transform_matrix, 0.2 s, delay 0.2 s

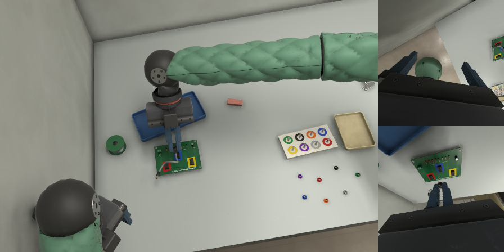R 800 -374 73, -25 39 -89, -79 -61 -5, 9. L 755 -77 183, 0 0 -100, 0 -100 0, 110. Camera 477 -31 883, 33 -43 -84, -86 -50 -9
right matrix: 0.562 -0.787 -0.253 0.800 -0.686 -0.615 0.390 -0.374 -0.463 -0.045 -0.885 0.073; gripper: 0.009
left matrix: 1.000 0.000 -0.002 0.755 0.000 -1.000 0.003 -0.077 -0.002 -0.003 -1.000 0.183; gripper: 0.110

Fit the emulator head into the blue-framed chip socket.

right matrix: 0.542 -0.794 -0.275 0.803 -0.673 -0.606 0.424 -0.382 -0.504 -0.045 -0.863 0.051; gripper: 0.000
left matrix: 1.000 0.000 -0.002 0.754 0.000 -1.000 0.003 -0.076 -0.002 -0.003 -1.000 0.184
